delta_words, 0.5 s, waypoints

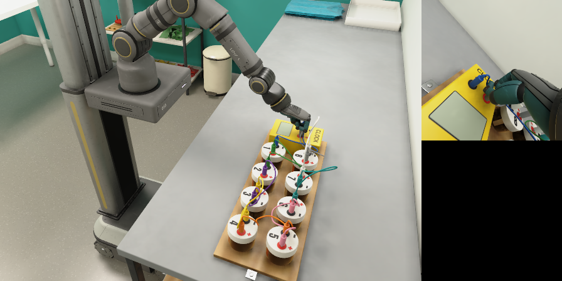R 276 649 825, 15 99 -6, 91 -16 -38, 0, tips 29 55 85, 17 36 52, 5 34 54. Base. Camera 730, -1 63 78, 100 1 0

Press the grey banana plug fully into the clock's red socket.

R left 2 up 34 away 1 tipleft 1t500500501i500500502m500500500 B500500500
